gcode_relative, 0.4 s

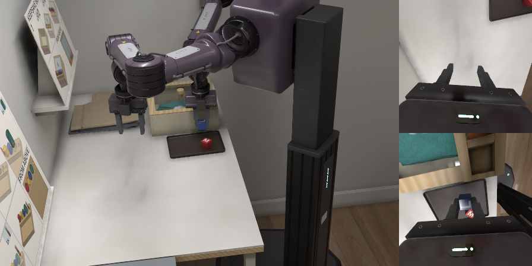R 310 38 73, 1 0 -100, -82 -58 0, 29. L 352 360 197, 0 0 -100, -88 -47 0, 58. Base. Camera -719 1446 1096, 51 -69 -52, -82 -57 -5

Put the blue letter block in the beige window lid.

T1 G91 G1 X4.9 Y-8.8 Z45.5 A-0.1 B0.3 C0.9 S0.0
